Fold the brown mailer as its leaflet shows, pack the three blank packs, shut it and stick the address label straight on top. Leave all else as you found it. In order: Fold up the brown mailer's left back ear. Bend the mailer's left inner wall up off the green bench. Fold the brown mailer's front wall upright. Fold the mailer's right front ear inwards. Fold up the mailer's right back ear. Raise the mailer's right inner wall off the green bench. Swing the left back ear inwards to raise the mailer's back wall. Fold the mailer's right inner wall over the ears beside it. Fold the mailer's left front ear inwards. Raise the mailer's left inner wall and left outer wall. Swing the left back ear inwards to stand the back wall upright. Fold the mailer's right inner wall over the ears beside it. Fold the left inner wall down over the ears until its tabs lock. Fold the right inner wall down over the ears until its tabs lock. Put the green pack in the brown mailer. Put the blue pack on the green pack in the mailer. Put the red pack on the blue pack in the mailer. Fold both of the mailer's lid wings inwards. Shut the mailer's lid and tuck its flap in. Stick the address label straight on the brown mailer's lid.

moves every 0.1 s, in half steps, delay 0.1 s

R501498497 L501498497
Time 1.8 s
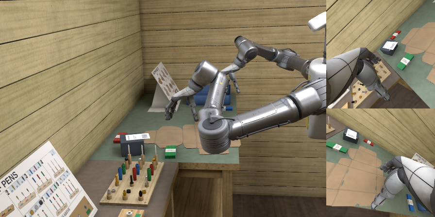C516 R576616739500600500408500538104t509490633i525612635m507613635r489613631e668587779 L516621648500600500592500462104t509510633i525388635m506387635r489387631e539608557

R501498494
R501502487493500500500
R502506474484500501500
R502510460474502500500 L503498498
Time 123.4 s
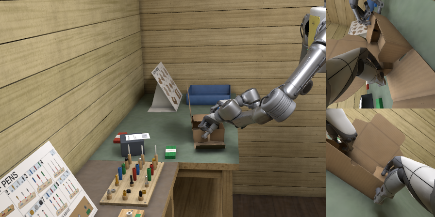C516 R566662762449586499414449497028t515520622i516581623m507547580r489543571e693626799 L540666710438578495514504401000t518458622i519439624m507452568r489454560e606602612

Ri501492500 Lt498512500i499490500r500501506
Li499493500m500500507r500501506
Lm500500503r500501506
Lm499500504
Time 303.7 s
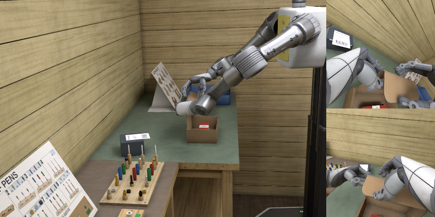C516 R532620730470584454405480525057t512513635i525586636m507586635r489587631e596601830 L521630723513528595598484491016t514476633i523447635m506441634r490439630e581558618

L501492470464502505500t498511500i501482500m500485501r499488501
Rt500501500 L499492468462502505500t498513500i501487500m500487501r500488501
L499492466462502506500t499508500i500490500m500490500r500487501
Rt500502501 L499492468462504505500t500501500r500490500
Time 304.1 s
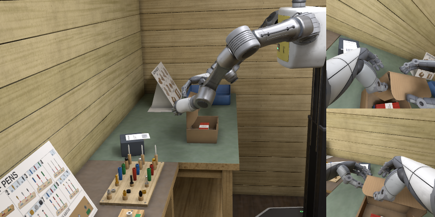C516 R532620730470584455405480525057t512513634i525586636m507586635r489587631e595601830 L521629715512549586599487494053t512489634i525420636m506420635r489423631e574538622

Rt500503501 L497494474468502503500t500497501
L497496486482502503500t501496501i500499500
Rt500503500 Lt501496500
hold
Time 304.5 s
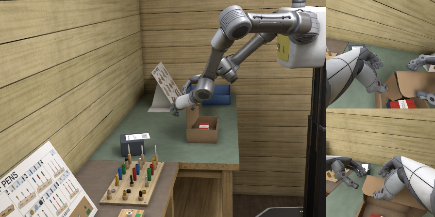C516 R532620730470584455405480525055t513515635i525586636m507586635r489587631e595601830 L520629709511566575599489496059t512490634i525414636m506414635r489413631e569522631

Rt500502499 Lt500497500
Lt500498500
Lt500498500
L504498504
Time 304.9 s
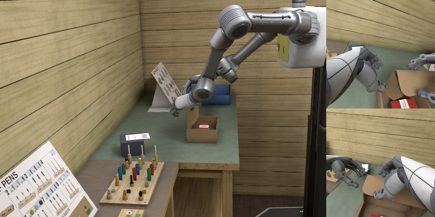C516 R532620730470584455405480525054t513516634i525586636m507586635r489587631e595601830 L520629709511566574599489495055t513486634i525414636m506414635r489413631e569522632

hold
hold
hold
R500502502496498494500e492490508 L468520507
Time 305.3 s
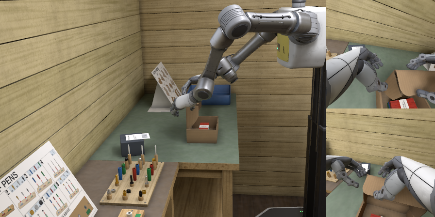C516 R532620730470584455405480525054t513516634i525586636m507586635r489587631e595601830 L520629709511566574599489495055t513485634i525414636m506414635r489413631e569522632

R498504500493494486500 L436540513498502500500
R494506500493492484500 L445542516494512504500
R494506500491492484500 L471532515490524508500
R498504500491494484500 L489528516488530512500
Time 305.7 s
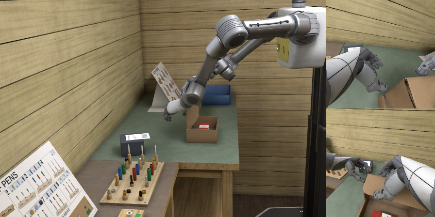C516 R531621730481584450403491522054t513516634i525586636m507586635r489587631e594598832 L510637712515568571599490488055t513485634i525414636m506414635r489413631e567531634

R500502498491494484500t500501500 L495528518488530512500
R500504498491492484500 L497530522488530512500
R496506500491492484500 L495532522488530512500
R496506500491494482500 L493534518488530512500
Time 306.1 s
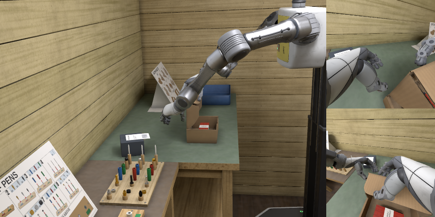C516 R531622729494582443401504517054t513516634i525586636m507586635r489587631e593596834 L509644716525576560594496466055t513485634i525414636m506414635r489413631e568545632

R496504498493494482500 L495534516488528512500
R496504498493492484500t500501500 L499532518490530510500
R498506500491492484500 L501532524490528510500
R498506500491494484500e488480506 L513548534492520508500
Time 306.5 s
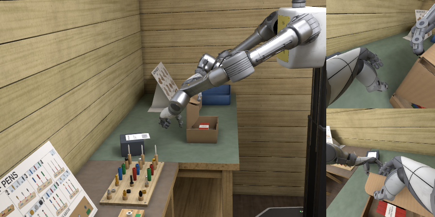C516 R531623728508579439402518511055t513515634i525586636m507586635r489587631e591593836 L507652719531583547584499446055t513485634i525414636m506414635r489413631e573566633

R496504500491494484500 L524556541
R496506500491492484500 L531548533498502502500
R498504500493494486500 L531528517
R500502500496496492500 L520510507
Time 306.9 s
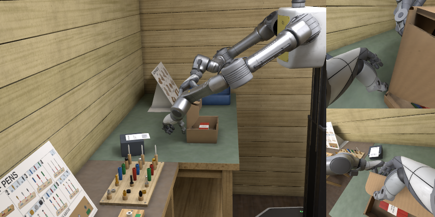C516 R530625728521572434405531504056t513514634i525586636m507586635r489587631e589589837 L512663726532585542580500440055t513485634i525414636m506414635r489413631e573574640

Rt500503500 L510502502
R502500500500500500500
hold
R504500500502500502500 L504498502
R516502497502500510500t501504500 Lt500502500
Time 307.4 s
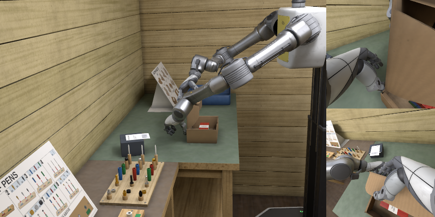C516 R530625728524571434406534503056t513514634i525586636m507586635r489587631e589588838 L513664726532585542580500440053t513483634i525414636m506414635r489413631e573574640

R530506497503500522500
R544514494505500532500
R550520492507500536500 Lt500502500
R550526490507500538500
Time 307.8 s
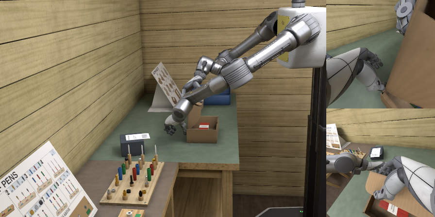C516 R535626727513576436402520503054t513516634i525586636m507586635r489587631e594594838 L513664726532585542580500440054t513484634i525414636m506414635r489413631e573574640

R548530490506500540500
R546534492506500540500t500500501e568562489
R542536492506500540500e568556487
R538540493506500540500t500499501
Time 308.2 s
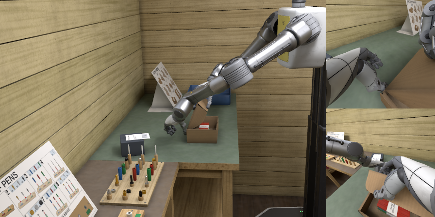C516 R543632726491580440400492504053t513518634i525586636m507587635r489587631e607607836 L513664726532585542580500440054t513484634i525414636m506414635r489413631e573574640

R534542493505500538500t500499500m500499501
R526542495505500532500
R516538495503500524500
R512534498501500520500
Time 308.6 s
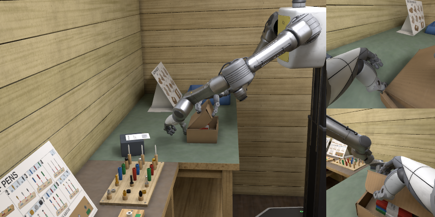C516 R549640725471577444406466503056t512514635i525586636m507586636r489587631e622618833 L514664726532585542580500440054t513484634i525414636m506414635r489413631e573575640

R510530500503500518500t500502499i500499500m500499499r500499500
R510526500500500508500t501507499i500497500m500498499r500495500e518510493 Lt500503501
R510522498498498500500t501512499i500494499m500497499r500499500
R510518498t501511500
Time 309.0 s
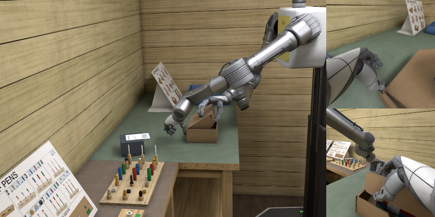C516 R551646724462575445410456502057t512512634i525585636m507585635r489587631e629622831 L513664726532585542580500440054t513484634i525414636m506414635r489413631e573575640

R510516498500500500500t500508500m500496500
Rt500504499i500501500m499496500r499499500
R504504500t500502500m500497500r499499500 Lt500501499
R502502500t500502500i500502501r499500500
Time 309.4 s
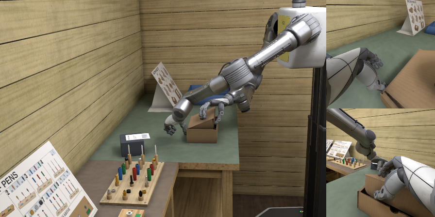C516 R553649724462575445410456502052t513515634i525580635m507585635r489588631e631623830 L513664726532585542580500440055t513485635i525414636m506414635r489413631e573575640

Rt500502500i500502501 Lt500501499
Rt500503500m500498500
R504500500t500502500i500501500
R512498498
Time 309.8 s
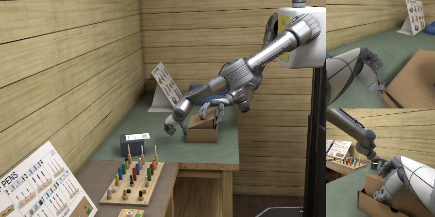C516 R553649724463575445410456502055t512513634i525583636m507585635r489588631e632623830 L513664726532585542580500440054t513484634i525414636m506414635r489413631e573575640

R520496497
R524496497t500503500r501500500
R524496497
R522502495 Lt500499501
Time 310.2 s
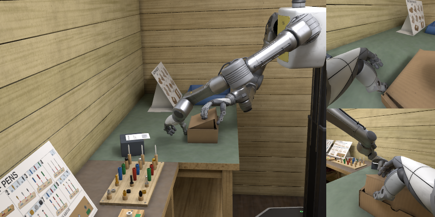C516 R556649723463575445410457502055t512514634i525583635m507586636r489590631e634624830 L513664726532585542580500440055t513486634i525414636m506414635r489413631e573574640

R520510495i500503500m499500500r499497500
R516518497m499500499r499496500e506502498 Lt500499500
R512520500m499499499r499495500
R510522500r500494500
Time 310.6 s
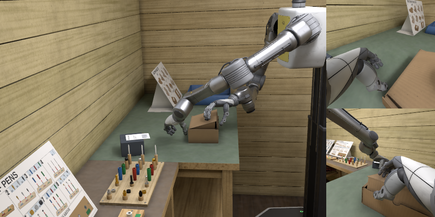C516 R560650722463575445410456502055t513515634i525585635m506587636r489591631e636624830 L513664726532585542580500440054t513485634i525414636m506414635r489413631e573574640

R508520500r500493500
R506518500
R504518500m501500500
R502512500r499495500
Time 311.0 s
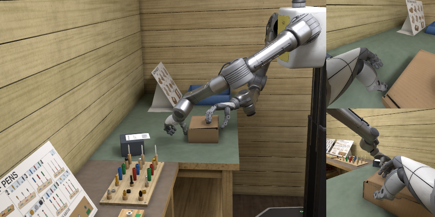C516 R561655722463575445410456502055t513515634i525586635m506586635r489587631e639625829 L513664726532585542580500440054t513485634i525414636m506414635r489413631e573574640

hold
hold
R504494500t500502500i500498500m500499500 L494486494t500498500i500502500m500501500r500502500
R506480502t501505500i500495500m500495500r500494500 L485470487t501495500i500505500m500505500r500505500
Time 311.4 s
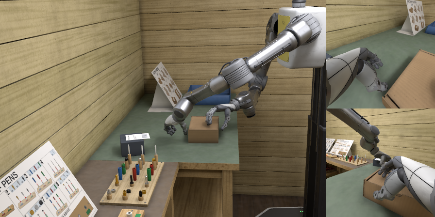C516 R561656722463575445410456502055t513515634i525586635m507586635r489586632e639626829 L513664726532585542580500440054t513485634i525414636m506414635r489413631e573574640

R506452510t501508500i500491500m500492500r500492500e485488519 L487444480t501492500i500509500m500508500r500508500
R507430518500498500500t502510500i500490500m500490500r500491500e475480531 L493428478t502490500i500510500m500510500r500510500
R501448524506492498500t502511500i500490500m500490500r500494500e466472539 L493448480498494506500t502490500i500506500m500510500r500510500
R495478528510486498500t501504500i500495500m500496500r500494500e456466544 L487484482494484512500t500497500i500505500m500504500r500505500
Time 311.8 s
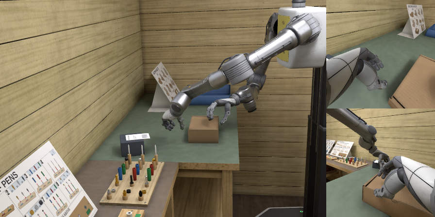C516 R562647724463575445410457501039t514523634i525577636m507578635r488577632e637623833 L510653722531585542580500440038t514477634i525423636m506422635r489422631e572568636

R489492530512484498500t501503500i500496500m500496500e450460546 L494498490494484512500t500498500i500504500m500503500r500503500e492466494
R485494531514482495500t500502499m500499500e450456546 L500496496496488512500i500502500m501500500
R489492526514480495500t501509498i499494499m500497500e450452544 L504498494499486514500t501492498i500505498m500503499
R487490535518476495500t500502500i500499500m500499500e434430555 L495500482497478520500t500499500i500501500m500501500
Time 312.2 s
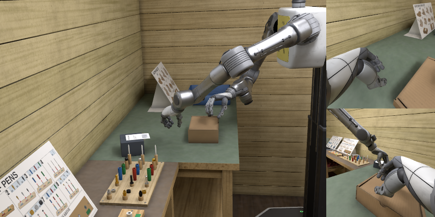C516 R560645731472580448409460487026t515529634i525570636m507572635r488571632e628615842 L508651720520589541585505448028t515472634i525428636m506428635r489428631e573563631

R478490551526466493500t500503500i500498500e407390570 L487502474493468528500t500498500i500502500
R471488567532456491500t499497501i500503500e389352574 L479504469489460534500t499504501i500498501m500499501
R465486577536450489500i500502500 L473506465488454539500t500501500
R465484579538450489500 L473506463488452541500
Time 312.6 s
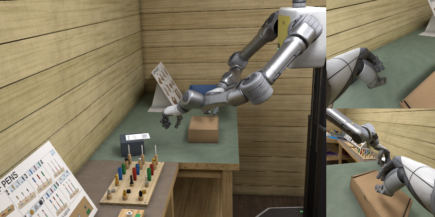C516 R556644741487590458415468459020t516533634i525568635m507571635r488571632e610594856 L504651715495592538592519466024t515470634i525430635m506429635r489428631e592591627

R465484579540450488500 L474508461486450543500t500499500e593624586
R467484577540448488500 L476508461486450543500
R467484575539448486500 L476510461486452543500
R471486567534456489500 L475512463486452541500e553566626
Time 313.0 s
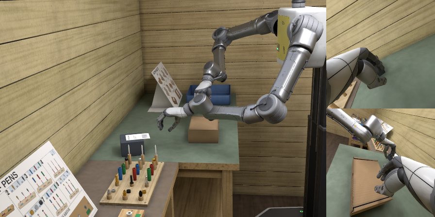C516 R550642759506598483436491424024t515531634i525570635m507571635r488571632e589554860 L496651707457588521589544495025t515470634i525429636m506428635r489428631e611616643

R478488543522476493500 L477518465485450539500e518532601
L481516473487458535500e489506564
L489506486491476522500
hold
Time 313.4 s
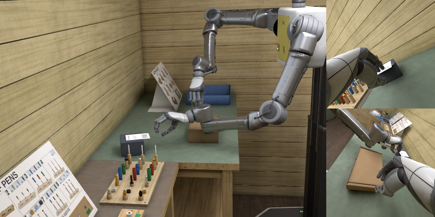C516 R545640769512599500452506412024t515531634i525570635m507571635r488571632e578529850 L489653699432573494572568517025t515470634i525429636m506428635r489428631e616624662

R504498498
hold
hold
hold
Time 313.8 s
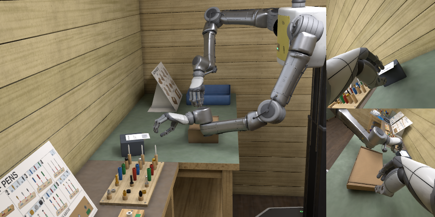C516 R546640769513599501452507412024t515531634i525570635m507571635r488571632e578529849 L488654699430571490569570518025t515470634i525429636m506428635r489428631e616624663

R502500496 L502498496
L502498494
hold
hold
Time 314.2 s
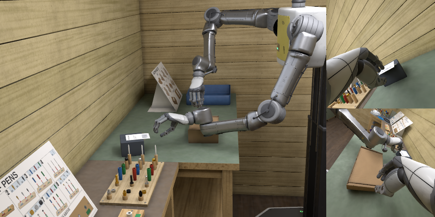C516 R545640768513599501452507412024t515531634i525570635m507571635r488571632e577529849 L488654698430571490569570518025t515470634i525429636m506428635r489428631e616624663

hold
L472508497
L442516494
R502498498 L438512494
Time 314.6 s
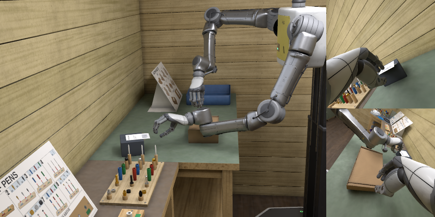C516 R546640768513599501452507412024t515531634i525570635m507571635r488571632e577529849 L486655698430571490569570518025t515470634i525429636m506428635r489428631e613623664

L452506494
L466498493
L480494493
L492496496
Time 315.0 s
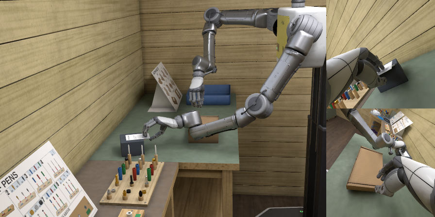C516 R545640768513599501452507412024t515531634i525570635m507571635r488571632e577529849 L474657697430571490569570518025t515470634i525429636m506428635r489428631e602617667

hold
hold
hold
hold
hold
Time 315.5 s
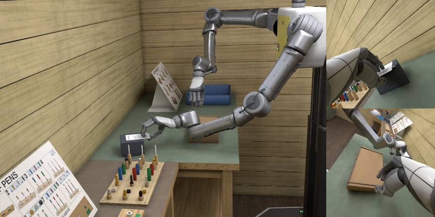C516 R546640768513599501452507412024t515531634i525570635m507571635r488571632e577529849 L473657696430571490569570518025t515470634i525429636m506428635r489428631e600616667

L504496500
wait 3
Lt500498501i500504500m500504500r500503500
Lt501496501i500506500m500505500r500505500
Lt501495500i500506500m500506500r500505500
Lt501494500i500506500m500506500r500505500
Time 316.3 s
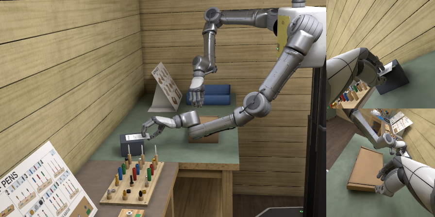C516 R546640768513599501452507412024t515531634i525570635m507571635r488571632e577529849 L473657696430571490569570518018t516467635i525433636m506432636r489432631e601616667

Lt501494500i500506500m500503500r500505500
Lt501495500i500506500m500500499r500505500
L502500500t500498499i500502499m500503499r500506500
Lt501493497i499505497m500505498r500506500
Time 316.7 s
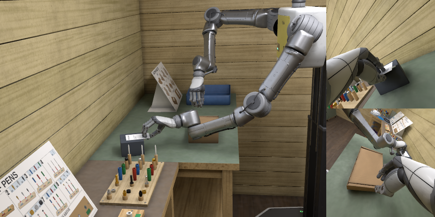C516 R546640768513599501452507412024t515531634i525570635m507571635r488571632e577529849 L473656696430571490569571518010t516462635i525438637m506435635r489438631e601616667

Lt501492497m500504499r500502499
L502502500502500500500t501492498i499505499m500504499r500502499
Lt500493498r500503499
Lt500492498i499505499m500504499r500502499
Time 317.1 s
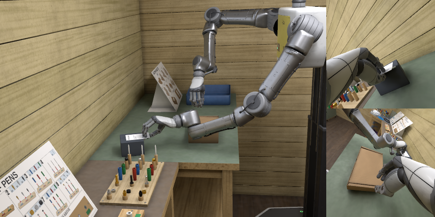C516 R546640768513599501452507412024t515531634i525570635m507571635r488571632e577529849 L473656696430570490568571518006t517460634i524440635m507436635r489439632e600616667

Lt500492498i499506498m500505499r500503499
L502498500t501491497i499507497m500505498
L500492500t500490497
L500484498t500490497i499508497m499505498r500503499
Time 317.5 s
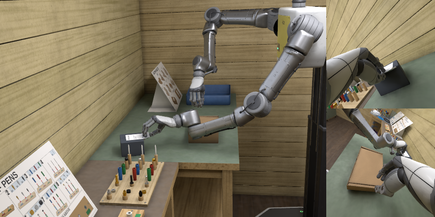C516 R546640768513599501452507412024t515531634i525570635m507571635r488571632e577529849 L473655696430570490568571518002t517458633i524441635m507438635r489439632e601616667

L500476498t500490497i499508497r500503499
R502498500 L498470500t500491497i499508497m500503499r500503499
L496466500t500490496i499508497m500503499
L494464500t500489496i498509497
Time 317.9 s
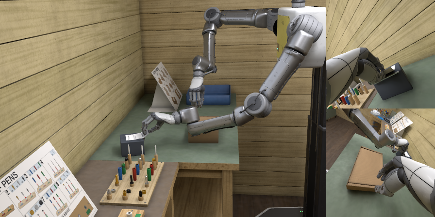C516 R545640768513599501452507412024t515531634i525570635m507571635r488571632e577529849 L472651696430571490569570518000t518455633i525443634m506441634r489443631e601617667

L490462498t500487495i498510496m500504498r500501500
L486462497t500487495i498510496m500505498
L482464497t500485494i498511495
L488466496t500484494r500501500
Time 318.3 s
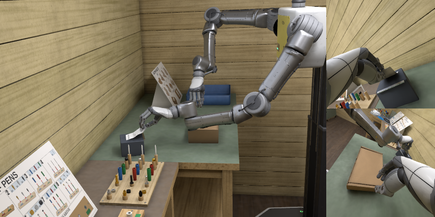C516 R546640768513599501452507412024t515531634i525570635m507571635r488571632e577529849 L469643696430571491569570518000t518455633i525444635m507441634r489444631e600616667

L502468498t500483493i498512495m500505498
L518466499t500482492i497513494m499506497r500502499
L530460501t500481492i497514494m499507497
L549460514500502500500t500480492
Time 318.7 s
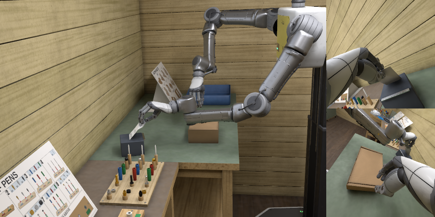C516 R545640768513599501452507412024t515531634i525570635m507571635r488571632e577529849 L470637696430571491569570519000t518454633i524444635m506441634r489445630e601616667

L574468537500508500500t500479491i497515493e548528492
L590474551500512502500t500478490i496516493m500508497e551528480
L596476554500512502500t500477489i496517492m500508496e553526480
L596480554500514500500t500476488i497519491m500508496r500501500e554524490
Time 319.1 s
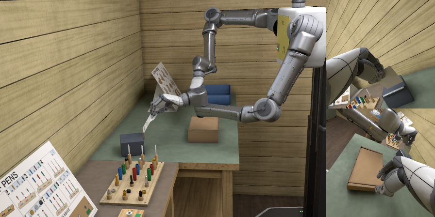C516 R546640768513599501452507412024t515531634i525570635m507571635r488571632e577529849 L486630704429571495569571514000t518454633i524444635m506442635r489446630e611622664

L596482556498514500500t500474487e554522496
L596484556500514500500t501473487i492514493m499511495e546516488
L596488556500514500500t501473487i493516492r500501500e543514486
L596494556500514500500t501473487e548514494
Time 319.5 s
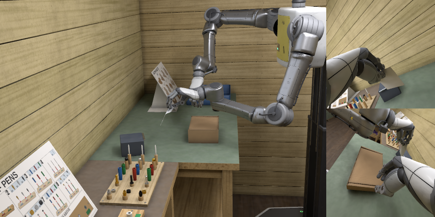C516 R546640768513599501452507412024t515531634i525570635m507571635r488571632e577529849 L506626717429571502571571507000t518454633i527445635m507441635r489447630e623627661

L596500556500514500500t501473487i494518491e552516502
L598504558500514500500t501473487r500501500e552516504
L598506556500514500500t501474487e552514504
L596508556500514500500t501474487e554510506
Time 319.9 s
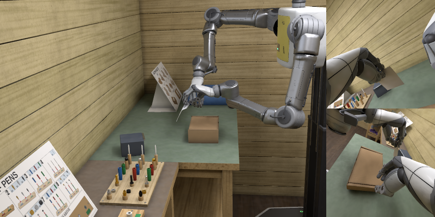C516 R546640768513599501452507412024t515531634i525570635m507571635r488571632e577529849 L527626729430571509571571499000t518454633i526445635m506441635r489448630e635631661

L596508556502514500500t501474487r500501500e554508508
L576506545502512500500t501474487e540506506
L539502522t500474487e516504503
Lt500474487i494519490r500501500
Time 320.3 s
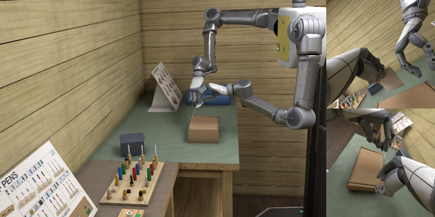C516 R546640768513599501452507412024t515531634i525570635m507571635r488571632e577529849 L544627740431570515570571494000t518454633i526445635m506442635r489449630e647633662

Lt500474487
Lt500474487
Lt500474487r500501499
L504500498500498500500t500474488
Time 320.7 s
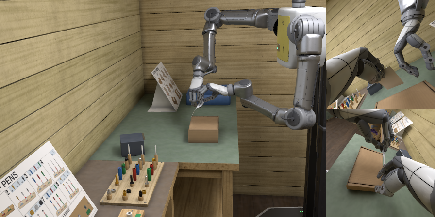C516 R545640768513599501452507412024t515531634i525570635m507571635r488571632e577529849 L544628740431571515571571494000t518454633i525445635m506442635r489449630e647633662

L506512498504490500500t500474488r500501500e494500504
L504520496508484498500t500474488e488498506
L502516496506488498500t500474487e490498504
Lt500474487r500501500
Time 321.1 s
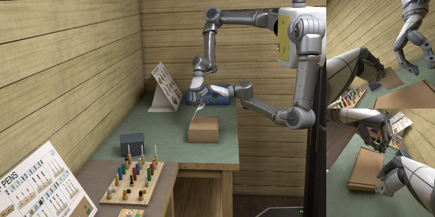C516 R546640768513599501452507412024t515531634i525570635m507571635r488571632e577529849 L544630739430571513571570501000t518454633i525445635m506442635r489450630e646633663

Lt500474488
Lt500474488
Lt500474488i495520490
Lt499474488
Lt499474488
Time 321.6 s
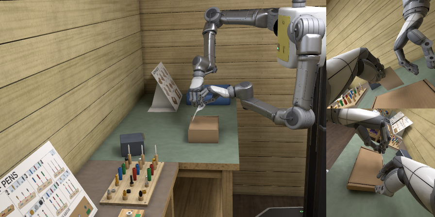C516 R546640768513599501452507412024t515531634i525570635m507571635r488571632e577529849 L544631739430571512572570502000t518454633i525444635m506442635r489451630e646633663

L500500496t499474488
Lt499474488
Lt499474488
Lt499474488
Lt499474487
L502500498t499474487
L500506500498500502500t499475488
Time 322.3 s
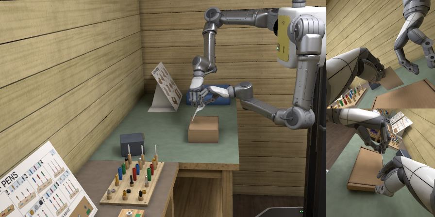C516 R546640768513599501452507412024t515531634i525570635m507571635r488571632e577529849 L544631739431571512572570502000t518454633i525444635m506442635r489451630e646633663

L500512500t499475488
L502520498498500500500t499475488
L506526498t498475488
L512526498500502502500t498475488
